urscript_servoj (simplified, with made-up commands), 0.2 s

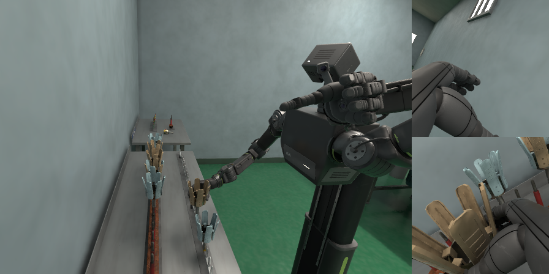R joints -7 46 -31 116 -27 -20 143, 464 -147 218, 46 82 -34, 87 -50 -3, 65, tips 13 -3 105, 17 75 105, 3 75 105, -11 75 102, -23 68 92. L joints 20 137 -6 136 -148 74 -3, 448 420 731, 98 16 -15, 9 -91 -41, 81, tips 13 10 103, 18 -89 104, 3 -90 105, -11 -90 102, -24 -88 86. Torso joints 858. Base. Camera 635 658 757, -21 -93 -31, -98 20 7
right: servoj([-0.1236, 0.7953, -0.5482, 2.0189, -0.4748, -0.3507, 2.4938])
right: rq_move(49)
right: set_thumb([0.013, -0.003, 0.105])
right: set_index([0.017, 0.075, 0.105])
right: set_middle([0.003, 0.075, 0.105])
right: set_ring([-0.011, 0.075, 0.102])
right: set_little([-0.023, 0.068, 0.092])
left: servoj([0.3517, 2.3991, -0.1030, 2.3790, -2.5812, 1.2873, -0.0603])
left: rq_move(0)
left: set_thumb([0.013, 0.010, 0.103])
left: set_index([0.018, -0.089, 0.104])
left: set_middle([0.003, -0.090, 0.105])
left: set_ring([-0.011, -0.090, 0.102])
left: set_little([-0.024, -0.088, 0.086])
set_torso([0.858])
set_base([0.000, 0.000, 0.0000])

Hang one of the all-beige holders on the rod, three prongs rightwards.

right: servoj([-0.2762, 0.7302, -0.4039, 1.9368, -0.5792, -0.1795, 2.5154])
right: rq_move(96)
right: set_thumb([0.012, 0.034, 0.104])
right: set_index([0.017, 0.050, 0.102])
right: set_middle([0.003, 0.061, 0.103])
right: set_ring([-0.010, 0.068, 0.102])
left: servoj([0.3476, 2.3983, -0.1028, 2.3777, -2.5829, 1.2885, -0.0587])
